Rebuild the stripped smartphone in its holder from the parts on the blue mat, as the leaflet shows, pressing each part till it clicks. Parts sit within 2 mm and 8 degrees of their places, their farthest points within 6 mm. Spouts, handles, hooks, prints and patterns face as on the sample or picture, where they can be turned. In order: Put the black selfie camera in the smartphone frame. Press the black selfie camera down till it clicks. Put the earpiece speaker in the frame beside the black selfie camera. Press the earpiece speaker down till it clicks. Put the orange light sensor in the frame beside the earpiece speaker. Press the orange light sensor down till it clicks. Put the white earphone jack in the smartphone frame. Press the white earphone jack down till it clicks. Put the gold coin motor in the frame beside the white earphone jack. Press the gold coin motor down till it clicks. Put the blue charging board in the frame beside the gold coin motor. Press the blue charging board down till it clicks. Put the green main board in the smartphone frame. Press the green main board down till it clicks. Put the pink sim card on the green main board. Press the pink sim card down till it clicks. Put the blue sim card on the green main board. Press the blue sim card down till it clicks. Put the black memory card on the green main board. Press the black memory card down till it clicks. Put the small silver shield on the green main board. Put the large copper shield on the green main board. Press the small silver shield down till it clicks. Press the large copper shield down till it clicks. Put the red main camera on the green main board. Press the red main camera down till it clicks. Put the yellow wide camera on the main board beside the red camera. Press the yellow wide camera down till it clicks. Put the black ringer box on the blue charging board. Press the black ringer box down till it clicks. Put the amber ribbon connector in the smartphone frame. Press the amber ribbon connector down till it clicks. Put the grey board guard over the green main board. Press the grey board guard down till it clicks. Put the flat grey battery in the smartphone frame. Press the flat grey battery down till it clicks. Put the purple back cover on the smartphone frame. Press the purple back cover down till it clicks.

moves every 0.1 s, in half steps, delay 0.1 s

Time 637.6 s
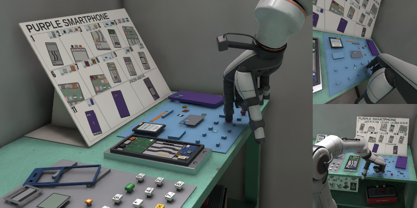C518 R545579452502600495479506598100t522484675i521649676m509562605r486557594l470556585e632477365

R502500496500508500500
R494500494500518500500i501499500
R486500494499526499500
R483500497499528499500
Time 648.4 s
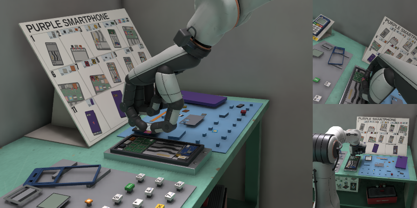C518 R490574430490599491417497556000t524551654i526582657m509562602r486558590l470556582e613478376

R481518483
R493512493
R500506500
hold
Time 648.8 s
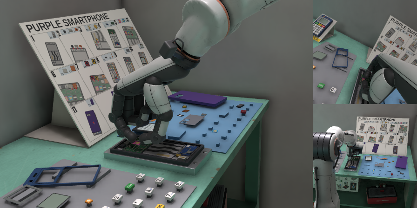C518 R487577427490599491418497557000t524551654i526582657m509562602r486558590l470556582e610479377

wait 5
R503498500
hold
hold
hold
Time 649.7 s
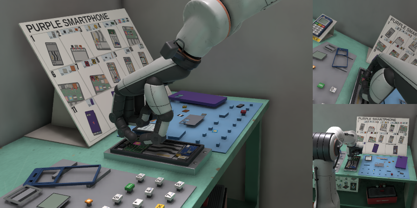C518 R487577427490599491418497557000t524551654i526582657m509562602r486558590l470556582e610479377

R503504500
R503510500t501501500
R503514500
R501512501
hold
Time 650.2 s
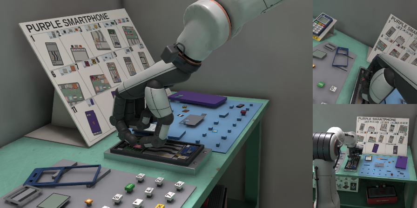C518 R487580427490599491418497557000t525551655i526582657m509562602r486558590l470556582e609479377

hold
R501498499
hold
Rt500501500
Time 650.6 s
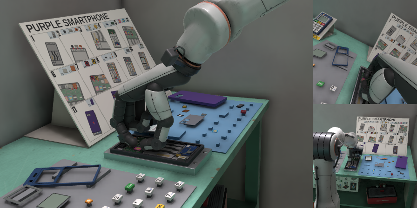C518 R487580427490599491418497557000t525551655i526582657m509562602r486558590l470556582e609479377

Rt500499500i500501500
Rt500498500i500502500
Rt500497500i500503500
Ri500503500m500500502r500500502l500500501
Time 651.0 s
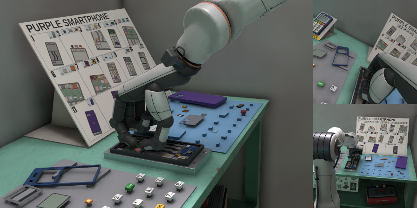C518 R487580427490599491418497557002t525550655i526583657m509562602r486558590l470556582e609479377

Rl500499502
Rm499500503r500500503
hold
Rl501500501
hold
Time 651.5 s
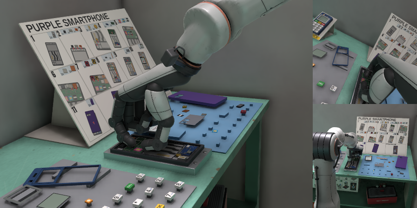C518 R487580427490599491418497557005t525548655i526586657m509562605r486557594l470555584e609479377

hold
R503492500
R504482499501500499500
R510464493503500497500
R520452483504500493500
R540456470506500486500
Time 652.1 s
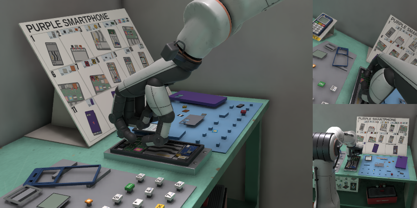C518 R488577427491599492418497557005t525548655i526586657m509562605r486557594l470555585e611478376

R556472460506500483500
R557486462506500486500
R546494470505500487500
R530498479
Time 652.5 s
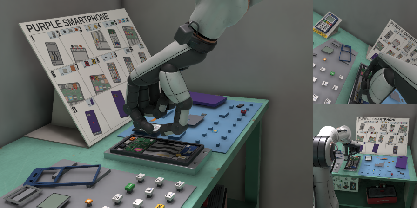C518 R498570420500600497418502557005t525548655i526586657m509562605r486557594l470555585e621477371

R519498488500500494500
R510500493
R503500497
hold
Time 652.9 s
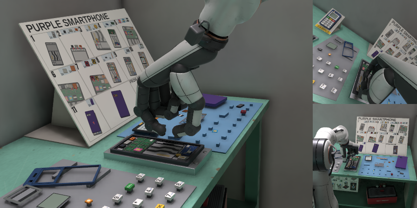C518 R503570417504600498418505558005t525548655i526586657m509562605r486557594l470555585e624477370

hold
hold
Rt500494500i499505500
Rt499489500i498511500
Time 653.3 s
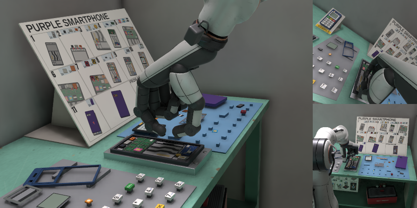C518 R503570417505600498418505557006t525547655i526587657m509562605r486557594l470555585e624477370

Rt498484501i497515500
Rt495484511i496517511
Rt497485518i498517521
Rt499485518i499515518
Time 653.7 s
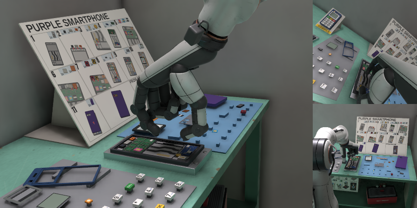C518 R503570417505600497418505557037t521527665i521608669m508562605r486557594l470555585e624477370

Rt502485511i500516509
Rt501481505i500516502
Rt502482501i500518500
Rt502480500i500517499
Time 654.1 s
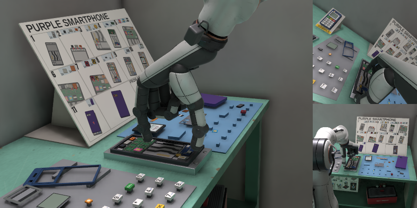C518 R503570417505600497418505557069t522505677i521630679m508562605r486557594l470555585e624477370

R501500499t499483500i500516499
R500506494t498485498i500512498
R499512490i500507499
R499516490
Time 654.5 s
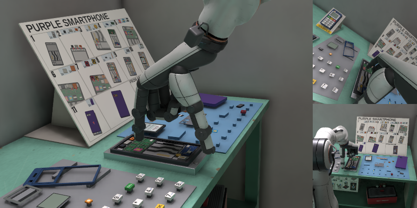C518 R503571416505600497418505557096t522487676i521646677m508562605r486557594l470555585e624477370

R500516494500498500500t500498500
R501514499
R501512501
R501512501
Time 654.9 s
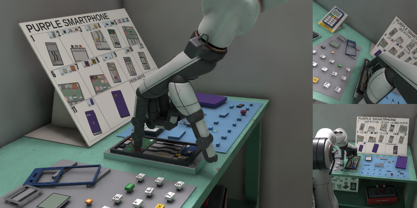C518 R503575415505600498418505557100t521484675i521648676m508562605r486557594l470555585e623477370

R501512499499500499500
R503518497497500494500i501500500
R504524499496500493500i501500500
R504532499495500491500
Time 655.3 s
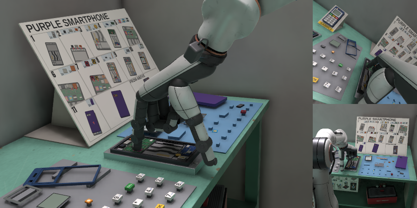C518 R502576414504600498418505557100t521484675i520649676m508562605r486557594l470555585e622477370

R506536497495502489500i502499501
R506534497493502487500i503499501
hold
Ri504498501
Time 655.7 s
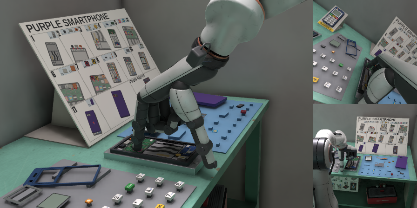C518 R502576414503600499418503557100t522484675i520649676m508562605r486557594l470555585e623477370

hold
R503526500
R503514500i505498501
R504500499t500510501i502487503
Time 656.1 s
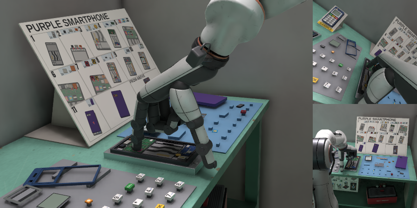C518 R503576414504600499418504557101t522484675i521650675m508562605r486557594l470555585e623477370

R504488502t500515502i501481503
R507482507t500516501i500480503
R514484517496502493500t499512500i499484501
R516486523497508497500t499511500i499488500
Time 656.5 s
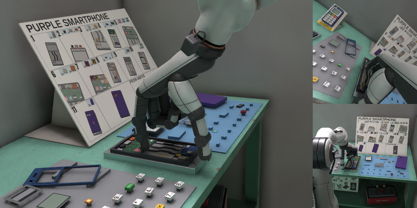C518 R504573416508600496419509558073t522502677i522629678m508562605r486557594l470555585e622477370

R519490526499516499500t500512500i500489500
R521494527503520500500t500513500i500489500
R521496525503524500500t500511500i500489496
R521498525504526502500t500509497i500489490
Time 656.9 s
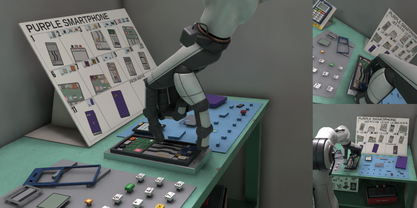C518 R508571422507600495428509569051t521517677i521615677m508562605r486557594l470555585e624477370

R519498526504528502500t500508492i501488482
R519498526504528502500t501510483i502489482
R519498526504528502500t501507485i502490489
R521498525504528502500t501503492i502490496
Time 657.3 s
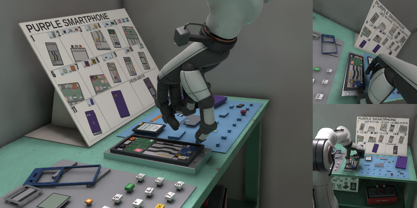C518 R512571427505600496442506581032t522528665i523600658m508562605r486557594l470555585e625477370

R519498523504526502500t501505493i501490500
R519500523504526502500t502511495i501495500
R519500526504528502500i501495500
R519500526504528502500t501508498m500500501
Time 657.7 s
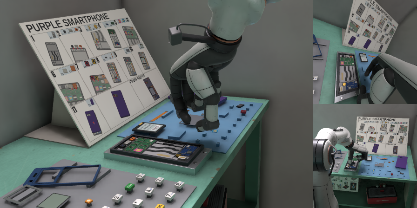C518 R516571433502600497463503593017t524538655i525591657m509562605r486557594l470555585e625477370

R519500526504528502500
R521500525506528503500
R521500525506528503500t500501500
R521500525503526503500t500501501
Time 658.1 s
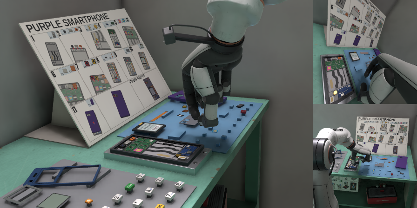C518 R521571439499600500484500599012t524542654i525589657m509562605r486557594l470555585e623477370

R519500526503526503500t500502501
R519500526503528503500t500500499i499498499
R518500524503528503500t501504498i501494498m500500497r500500498l500500498
R519500526504528504500t500501499i500499499m501500500r500499500l501500500
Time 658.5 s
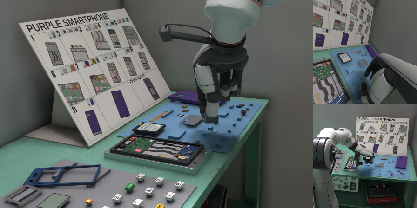C518 R524571444496600502505498600009t524544654i525587656m509562605r486557593l470555584e621477371

R519502526504526504500t501505499i501496498m500500498r500500498l500500498
R519504523501526504500t500500501i499503501m500500502r500500501l500500501
R519504523501528504500l500500501
R518504524503528506500
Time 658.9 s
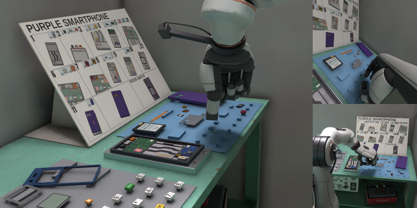C518 R528572449493600504523497597006t525546654i525586656m509562604r486557593l469555584e619477372

R518508524503526506500
R518512522503522503500
R517516520503520503500
R512520516501516501500
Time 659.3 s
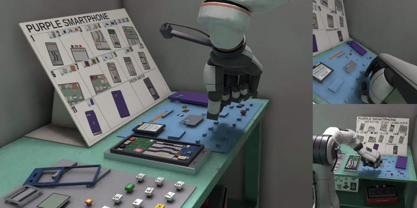C518 R532575455490599508543497590008t525545654i525588657m509562605r486557594l469555585e616478374

R508520509500508500500
R503512503
hold
R500500500501500501500
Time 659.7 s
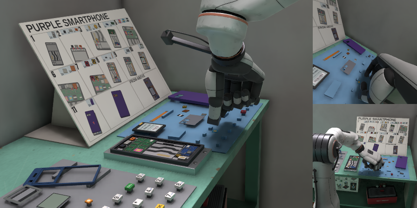C518 R533578456490599509546497589008t525545654i525588657m509562605r486557594l469555585e614478375

hold
hold
hold
R499508501
R493518504500502500500
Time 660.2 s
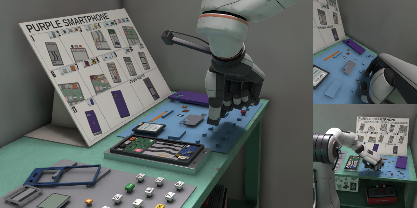C518 R532578456489599509546497589008t525545654i525588657m509562605r486557594l469555585e614478375

R491526503
R493526501
R499524501
R501518501
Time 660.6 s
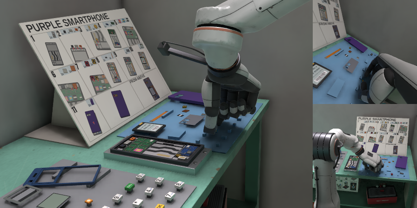C518 R531585457490599509547497588008t525545654i525588657m509562605r486557594l469555585e610479377

R500510500
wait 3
R503504500t500499501
Rt500499502
hold
hold
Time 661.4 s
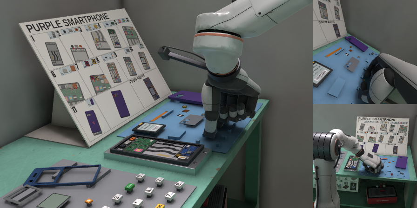C518 R530585457489599509547497588007t524546654i525588657m509562605r486557594l469555585e609479378

Rt500504501i500495500
hold
Ri501495500
Rt500502500i501495500
Rt500502500i501495500
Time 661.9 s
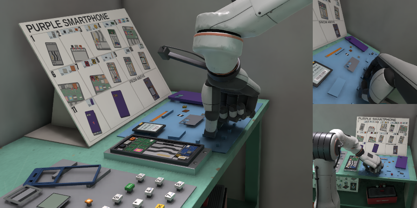C518 R530585457489599509547497588001t525550654i526583657m509561605r486557594l469555585e609479378

Ri500495500
Rt500499500i500499499m500500499
Ri500499499m500500497r500500497l501501497
Rm500500496r500500496
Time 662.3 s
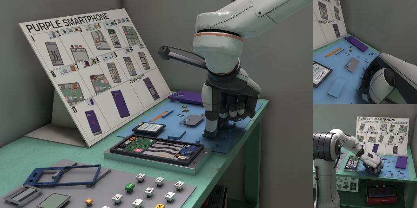C518 R530585457489599509547497588000t524550654i526581657m509561605r486557594l470555585e609479378

Rt500501500i500498499m500500496r500500496l501500496
Rm500500496r500501497l500500497
hold
hold
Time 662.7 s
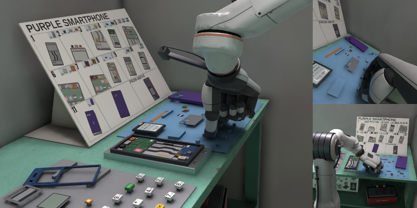C518 R530586457489599509547497588001t525550654i526581656m509562599r486558589l470556580e609479378

R501500499r500500499
R501496499
R503490500i500499500m500500501l501500501
R501480501t500501500r500500501
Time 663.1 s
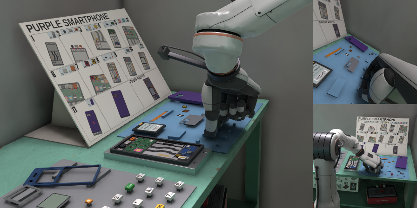C518 R531585457489599509547497588001t524549654i526581656m509562599r486558588l470556579e609479377

R496464498500494500500
R489450494500486500500m500500501
R482454490500476500500r500500501l500500501
R476468484500468500500m500500502
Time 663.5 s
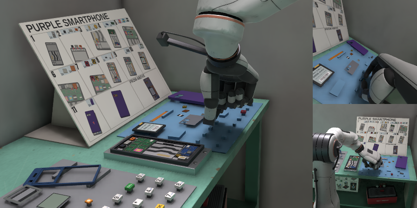C518 R528576456489599508538497593000t525550654i526581657m509561600r486558589l470556580e614478375

R471480481500466500500
R471486481500466500500
R471492481499466501500
R469494480500466503500r500500501
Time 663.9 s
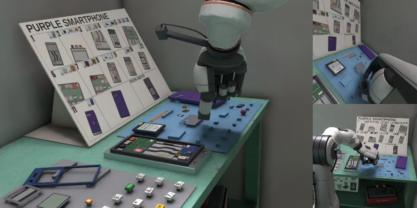C518 R522573452488599505515497599000t525550654i526581657m509561601r486558590l469556581e617477373

R468496481500466503500
R469498480500466503500l501500501
R469498480500464503500
R468498481499464501500
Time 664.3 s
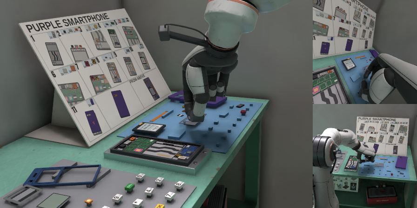C518 R514573447487599502485496599000t525550654i526581657m509561601r486558591l470556582e620477372

R468498481499466501500
R468498481500466503500
R469498480500466503500
R468500478499466501500
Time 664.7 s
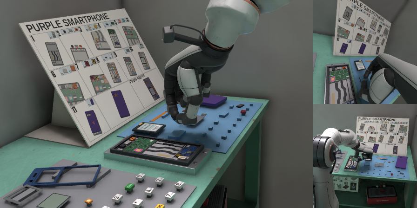C518 R507572443487599499463496593000t525550654i526581657m509561601r486558591l470556582e620477372

R467500479499466501500
R467500479499466501500
R468500481499466501500
R468502481499466501500
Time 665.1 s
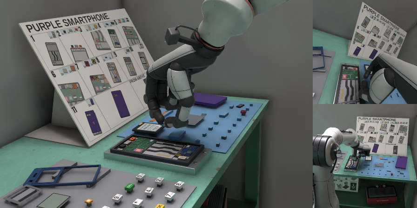C518 R500573438489599495440497580000t525550654i526581657m509561601r486558591l470556582e619477373

R468502481497466503500
R467504479497466503500
R465512481500470503500
R468516481500474503500
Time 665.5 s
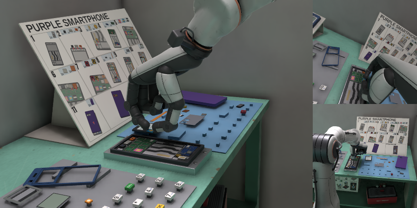C518 R492574434490599492422497562000t525550654i526581657m509561601r486558591l470556582e614478375

R481518485499484501500
R492514494497494503500
hold
R501502499499500501500
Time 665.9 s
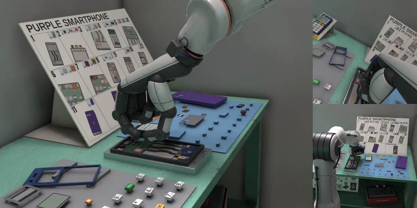C518 R488577431491599491416497553000t525550654i526581657m509561601r486558591l470556582e610479378

hold
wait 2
R501504499500498500500
R500510497
R500514497500498500500
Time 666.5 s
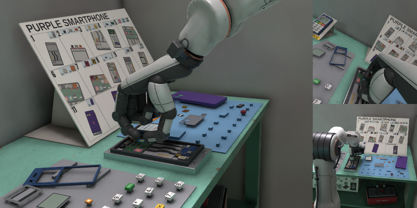C518 R488578431491599491415497553000t525550654i526581657m509561601r486558591l470556582e610479378

R501512499
hold
hold
hold
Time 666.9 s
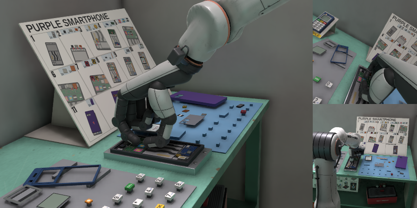C518 R488581431491599491415497552000t525550654i526581657m509561601r486558591l470556582e609479378

hold
hold
Rt500499500i500501500
Rt500498500i500502500
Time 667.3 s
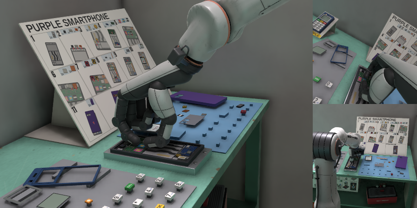C518 R488581431491599491415497552000t525550654i526581657m509561601r486558591l470556582e609479378

Rt500497500i500503500
Rt500499500i499504500m500500502r500500501l500500501
Rm500500503r500499502l500500502
hold
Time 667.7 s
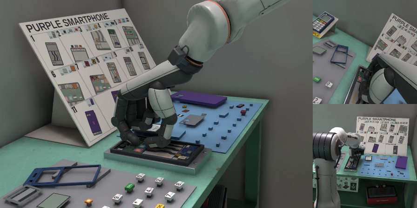C518 R488581431491599491415497552004t524547654i525585657m509561603r486558591l470556582e609479378

Rm499500502r500500502
hold
Rl500499501
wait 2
R503492500
R503484500
